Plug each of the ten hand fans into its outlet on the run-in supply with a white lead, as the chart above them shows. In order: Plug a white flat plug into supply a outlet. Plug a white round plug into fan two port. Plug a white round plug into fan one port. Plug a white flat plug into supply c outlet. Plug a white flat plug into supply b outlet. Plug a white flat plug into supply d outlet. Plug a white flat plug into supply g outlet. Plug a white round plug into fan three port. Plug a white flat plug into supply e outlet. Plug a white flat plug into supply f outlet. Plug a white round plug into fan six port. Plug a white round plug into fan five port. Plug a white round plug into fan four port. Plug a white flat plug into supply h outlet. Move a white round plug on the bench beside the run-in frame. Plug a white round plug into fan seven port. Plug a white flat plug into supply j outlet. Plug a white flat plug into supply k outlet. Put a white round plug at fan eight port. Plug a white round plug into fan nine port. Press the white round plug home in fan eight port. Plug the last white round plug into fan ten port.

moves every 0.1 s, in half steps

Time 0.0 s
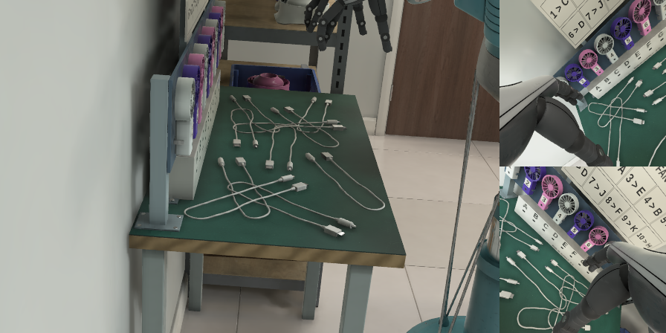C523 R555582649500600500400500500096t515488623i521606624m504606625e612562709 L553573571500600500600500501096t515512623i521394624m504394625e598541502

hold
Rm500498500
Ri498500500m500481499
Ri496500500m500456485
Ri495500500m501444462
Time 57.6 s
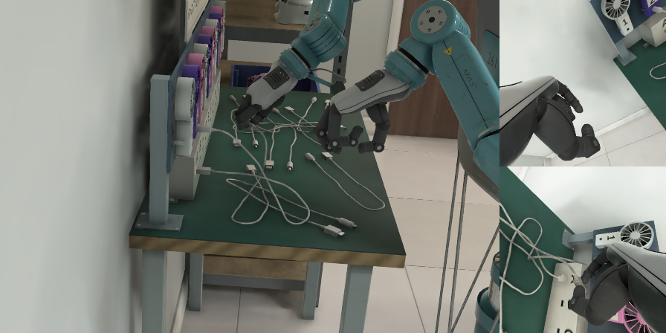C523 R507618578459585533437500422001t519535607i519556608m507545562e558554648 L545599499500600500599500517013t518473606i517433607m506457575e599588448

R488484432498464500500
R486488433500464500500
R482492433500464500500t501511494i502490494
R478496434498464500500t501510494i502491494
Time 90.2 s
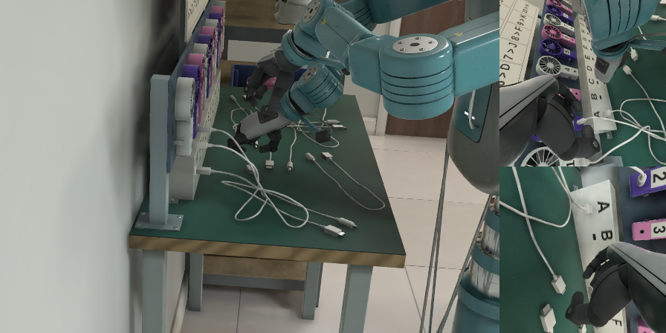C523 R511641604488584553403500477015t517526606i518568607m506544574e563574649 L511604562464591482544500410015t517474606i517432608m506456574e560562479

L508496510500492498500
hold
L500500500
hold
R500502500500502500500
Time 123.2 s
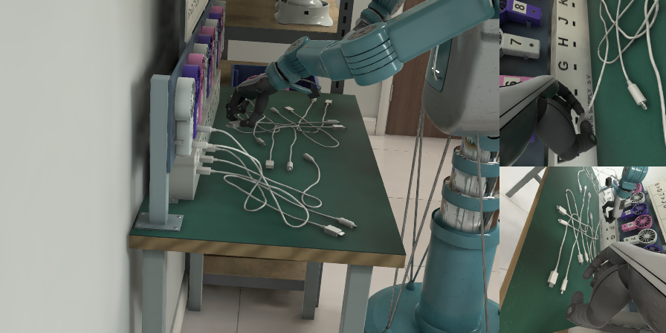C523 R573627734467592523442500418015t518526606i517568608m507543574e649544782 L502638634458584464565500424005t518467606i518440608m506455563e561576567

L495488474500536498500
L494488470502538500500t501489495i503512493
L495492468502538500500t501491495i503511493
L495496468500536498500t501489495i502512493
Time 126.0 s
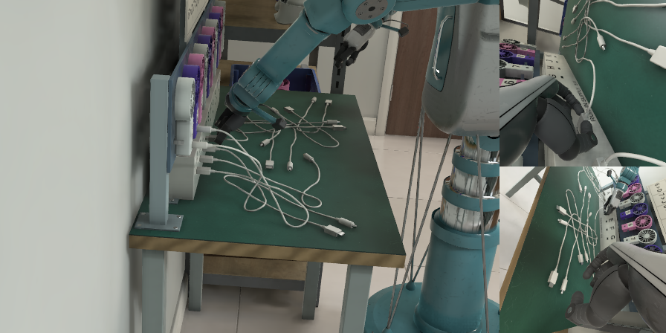C523 R573626734467592523442500418015t518526606i517568608m507543574e649544782 L491641619447585503496501400005t519468606i518440607m506455563e553548566

L484498499t500485493i503514491e499506504
L482498496t500483492i503516490
L482500498t500481490i502517489
L480498500t500479488i502519487
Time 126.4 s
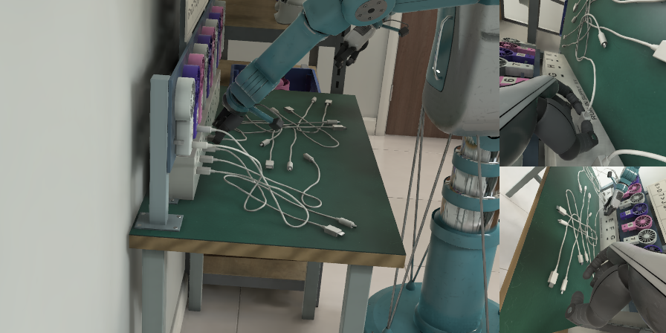C523 R573626734467592523442500418015t518526606i517568608m507543574e649544782 L490642619448585503496501400005t519468606i519440607m506455563e553549567

L480498498t501478487i504520486
hold
L486500497t500478487
hold
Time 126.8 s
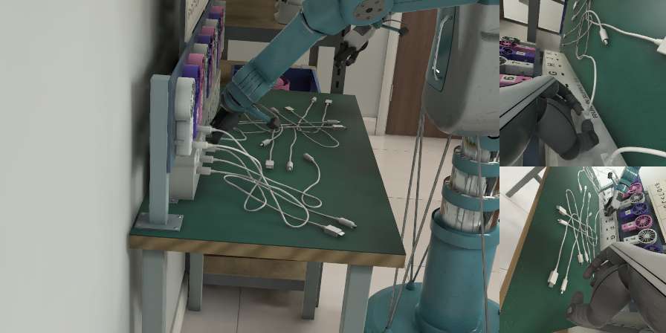C523 R573626734467592523442500418015t518526606i517568608m507543574e649544782 L489641620447585503496501400005t520468607i518440606m506455563e553549568

hold
hold
Lt499483491i503515491
L494500499t499494497i501506497e501506494
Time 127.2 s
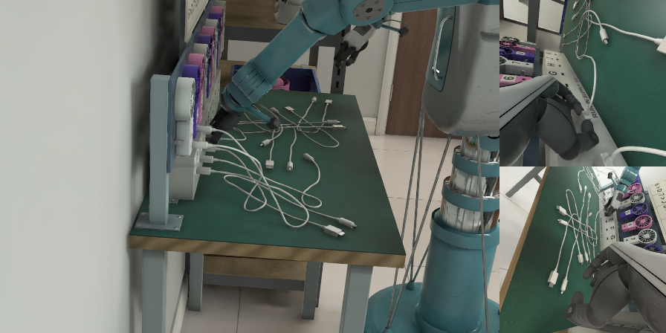C523 R573626734467592523442500418015t518526606i517568608m507543574e649544782 L489641620447585503496501400005t520468607i519440606m506455563e553549568

L498500500t500501500i499500500
L502498500i499499500
L508490500t500503500i500498500
L516484500t500503501i500497500
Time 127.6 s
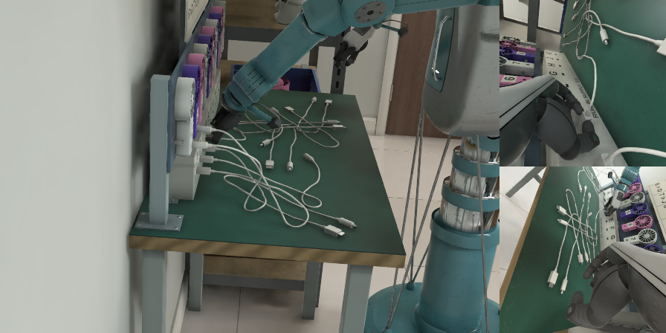C523 R573627734467592523442500418015t518526606i517568608m507543574e649544782 L489641619447585503496501400007t520469607i518439607m506455563e553549566

L529480500500498500500t499506501i499494500m500500502
L537480500500496500500t498504500m500501506
L535484498500488500500i499496501
L529490496500478500500t498500499m500500506
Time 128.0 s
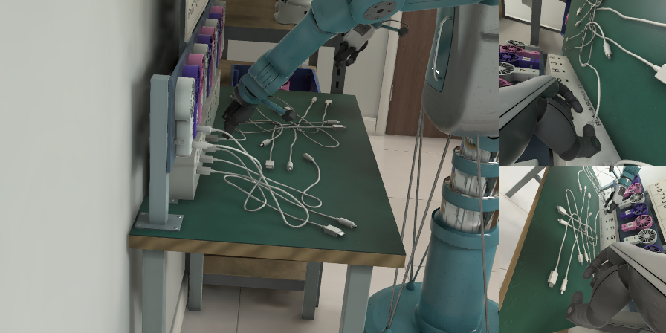C523 R573627734467592523442500418015t518526606i517568608m507543574e649544782 L496637619447585500501501400015t518474607i517433607m506456568e556547557

L526498495500470498500m500500506
L520500494500466500500
L516500493500464500500
L514500493500464500500
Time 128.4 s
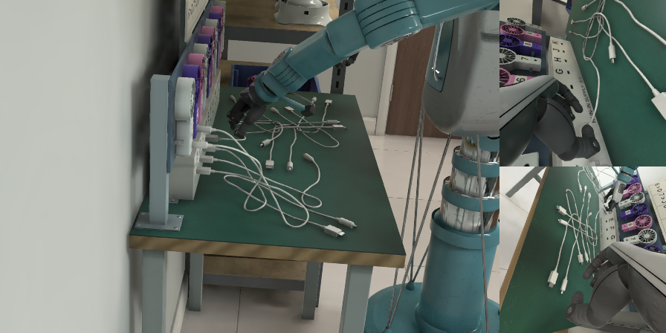C523 R573627734467592523442500418015t518526606i517568608m507543574e649544782 L500636618448585489521501402015t517474607i517433608m506456573e563557548

L515498495500462502500m500500501
L515498495500462502500
L516498493500464502500
L516498493500464500500
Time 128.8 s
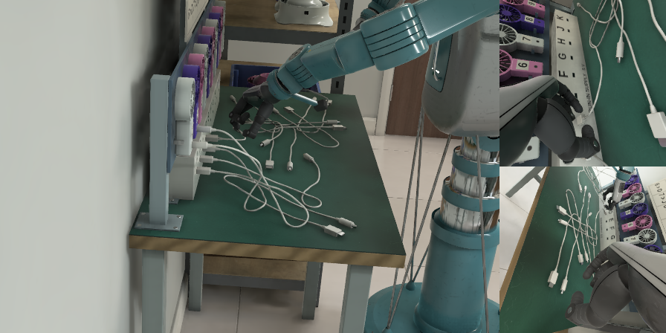C523 R573627734467592523442500418015t518526606i517568608m507543574e649544782 L504636616453585474550501413015t517474607i517432608m506456574e566564547

L515498495500462500500
L515498497500462502500
L515498495500462502500
L518498494500462500500e493514523
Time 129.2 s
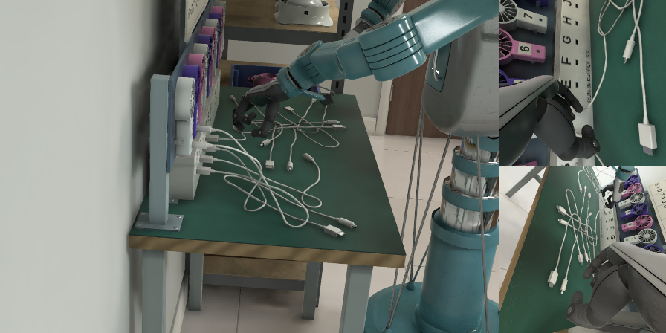C523 R573627734467592523442500418015t518526606i517568608m507543574e649544782 L508635614462584462572501431015t517474607i517432608m506456574e566569550

L517498496498462500500
L517498496498464500500
L515500495498464500500
L515498495500464500500
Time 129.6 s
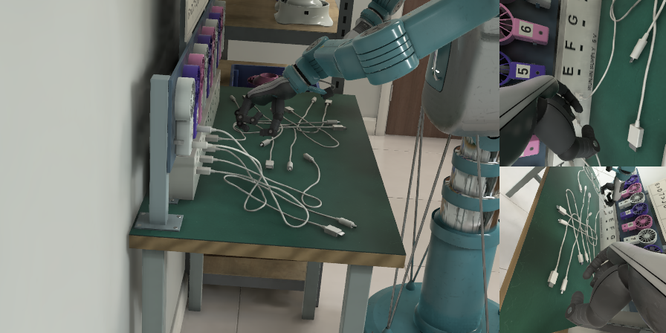C523 R573626734467592523442500418015t518526606i517568608m507543574e649544782 L512635613474584453588501453015t517474607i517432608m506456574e564572556

L515500495500462500500
L515500495498462500500
L515502495498464500500e493512533
L515504495498464500500e489504532
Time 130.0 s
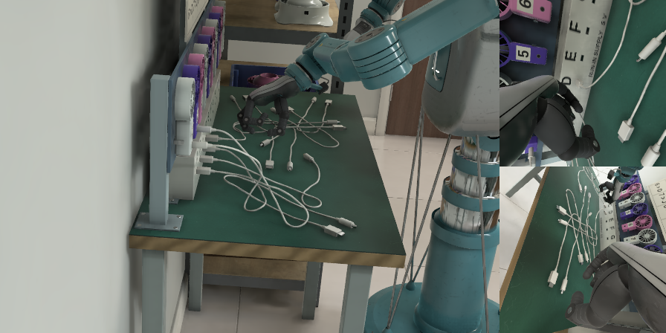C523 R573626734467592523442500418015t518526606i517568608m507543574e649544782 L516635611488584448598501479015t517474607i517432608m506456574e563576562

L513504495498464500500e491504533
L513506495500464500500e497512532
L513508495500464500500e501516531
L513512497498464500500e501518533
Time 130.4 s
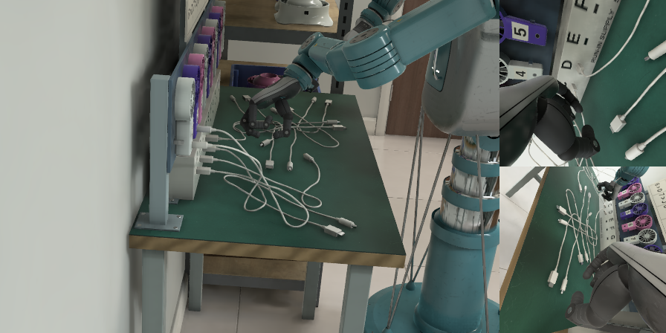C523 R573626734467592523442500418015t518526606i517568608m507543574e649544782 L519636610503584446600500506015t517474607i517432608m506456574e562578569

L511512496498464500500
L509514498500464500500
L505514497500464500500
L505516497498464500500
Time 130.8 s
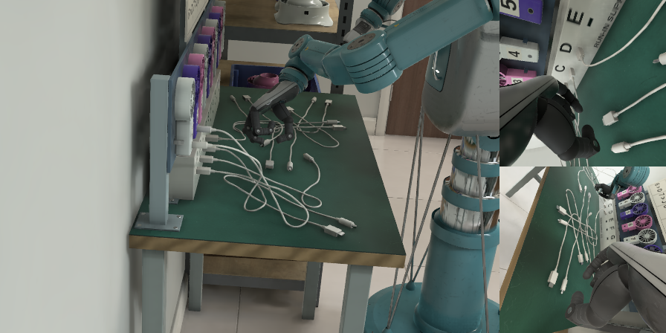C523 R573626734467592523442500418015t518526606i517568608m507543574e649544782 L522639610517584449595500532015t517474607i517432608m506456574e563582576

L502512498498472500500
L502508500500482500500
hold
L500502500500498502500
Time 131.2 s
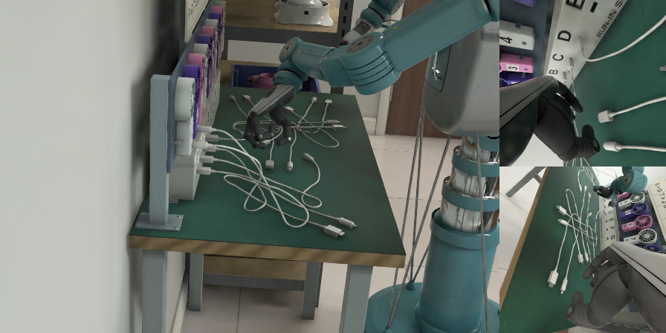C523 R573626734467592523442500418015t518526606i517568608m507543574e649544782 L523641610525584451589500546015t517474607i517432608m506456574e563584580

L500500500
L500500500500500500500
L500502500t500503500i500497500
L498514500
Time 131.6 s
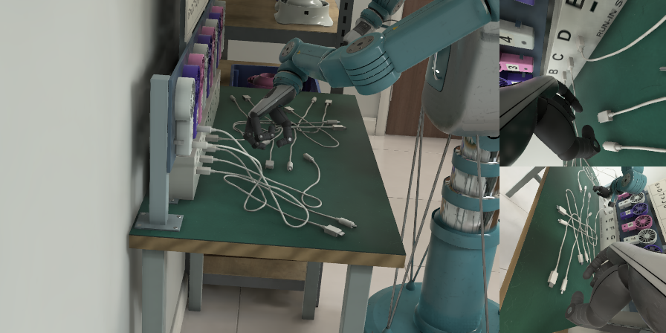C523 R573626734467592523442500418015t518526606i517568608m507543574e649544782 L523642610525584451589500546017t517475607i517431608m506456574e563584580

L500526502
L500536502
L500542502
L500536500
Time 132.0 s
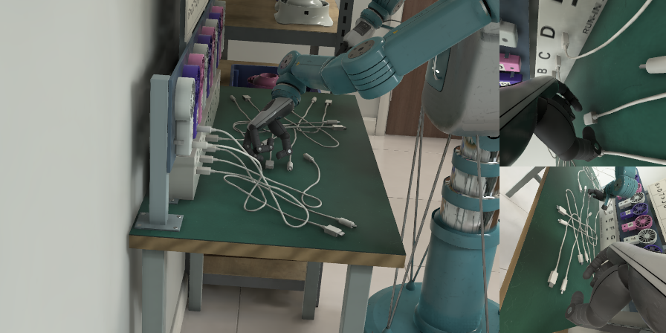C523 R573627734467592523442500418015t518526606i517568608m507543574e649544782 L522649610525584451589500546019t517477607i517430608m506456574e565586583

L500524500502502500500t500497500i500502500
L500514500502510498500t500497499i500503499
L500508500500520500500t500498500i500502500e498494483
L502502500500528500500t500497499i500503499m500500499
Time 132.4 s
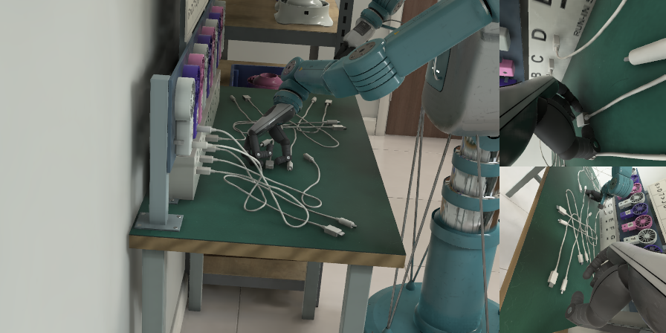C523 R573626734467592523442500418015t518526606i517568608m507543574e649544782 L522652610520584449593500537016t517475606i517432607m506456574e565587582

L502502500500532500500t500494498i501506498m500500497
L500502500500536500500t500491497i501508497
L500502500500536500500t501494498i501506498m500500497
L500500500500534498500t500498500i500502500m500500497
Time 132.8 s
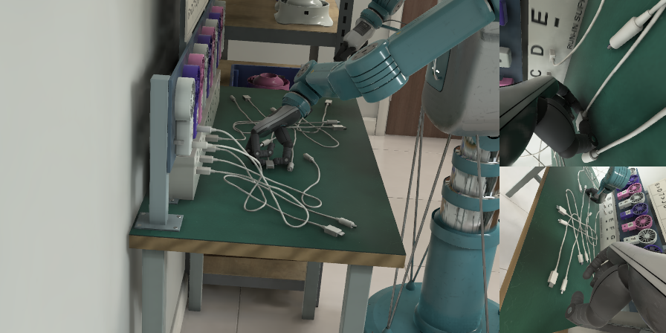C523 R573627734467592523442500418015t518526606i517568608m507543574e649544782 L522652610507584446599500512006t518468604i518438605m506456571e566586575

L500500500500534498500t500504502i499497502m500500497
L500500500500530500500t499505502i499496502m500500497
L500502498500524500500t500502502i499498502m499500500
Lt500503501i499496501m500500502
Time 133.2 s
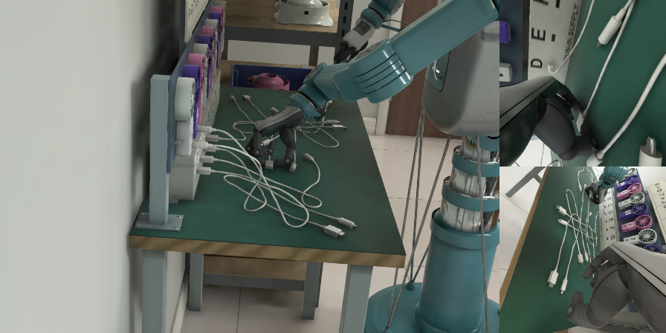C523 R573626734467592523442500418015t518526606i517568608m507543574e649544782 L521652610496584446600500492010t517471606i518436607m506456568e566584568

L498502500500504500500m500500504
hold
L500502498t500497500i500503500
Lt501490498i501510498
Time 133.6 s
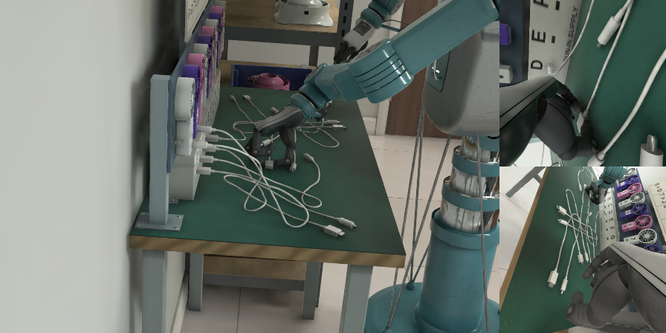C523 R573627734467592523442500418015t518526606i517568608m507543574e649544782 L521652610495584446600500491011t517471606i518435607m506456572e566584568

Lt502482493i503517493m500500498
Lt503479489i504519489m500500497
L500500500t502482491i503516491m500500497
L500490500t503481490i504518490m500500497
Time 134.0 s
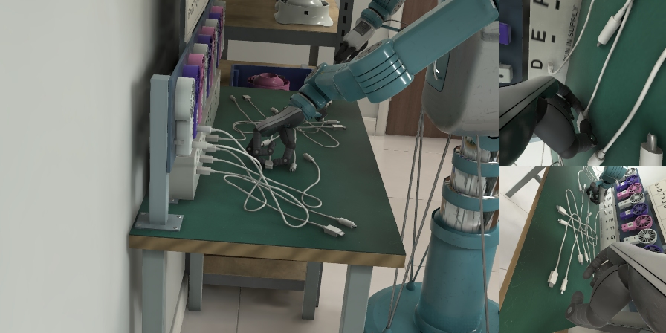C523 R573626734467592523442500418015t518526606i517568608m507543574e649544782 L521652610496584446600500492004t518466606i520438607m506456569e566584568

L500480500t502481489i503518489m500500497e491486494
L498472500i502519489m500500497
L498472500t502485491i503516492m500500497
L500482500t501489493i502512494m500500497
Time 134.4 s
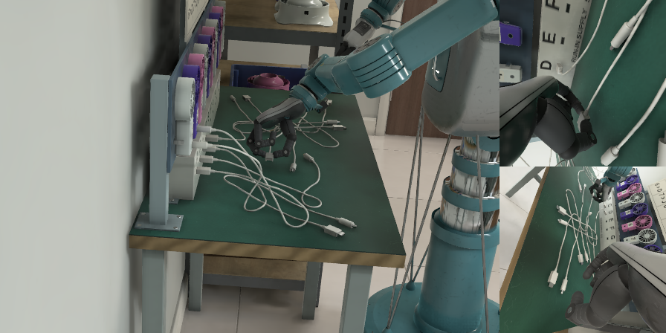C523 R573627734467592523442500418015t518526606i517568608m507543574e649544782 L521647610496584446600500492004t518466607i519438607m506456565e565581566

L500492500t501492495i501510495m500500497
Lm500499498
hold
hold
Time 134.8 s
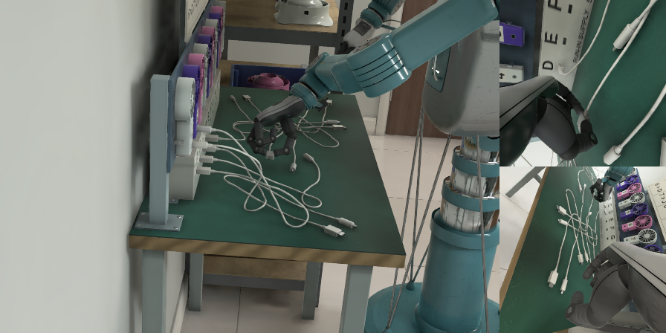C523 R573626734467592523442500418015t518526606i517568608m507543574e649544782 L521646610496584446600500492005t518467606i518439607m506455562e564581566

hold
hold
hold
hold
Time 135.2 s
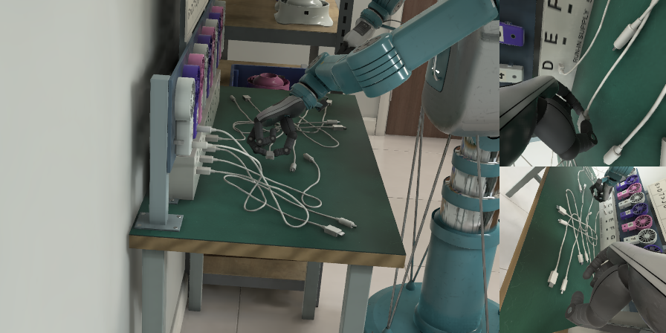C523 R573626734467592523442500418015t518526606i517568608m507543574e649544782 L521646610496584446600500492005t518467606i518439607m506455562e564581566

L514498509500504500500
L531496519500510500500
L553492530500516500500
L567490541500522500500
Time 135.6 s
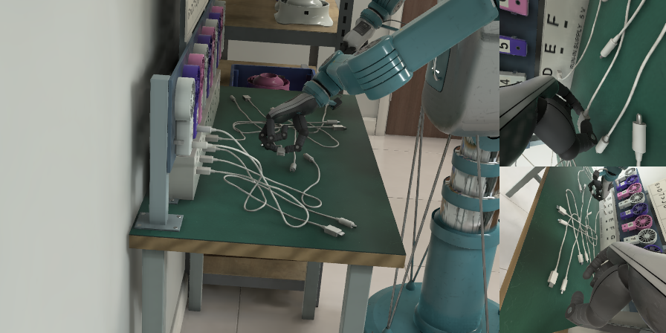C523 R573626734467592523442500418015t518526606i517568608m507543574e649544782 L529645615491584446599500483005t518467606i518439607m506455562e565582566

L563490551500528500500
L549490556500534500500t500488494i502511494e494498517
L534490559500536500500t500489494e489492522
L521490562500538500500t500491495i502509495
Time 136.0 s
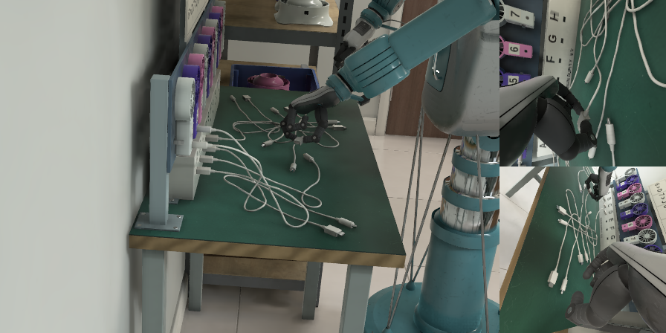C523 R573626734467592523442500418015t518526606i517568608m507543574e649544782 L538642627477584450591501459005t518467606i518439607m506455562e564582569

L515492563500538498500
L509492561500538498500
L498492557502538498500
L486492552503538497500
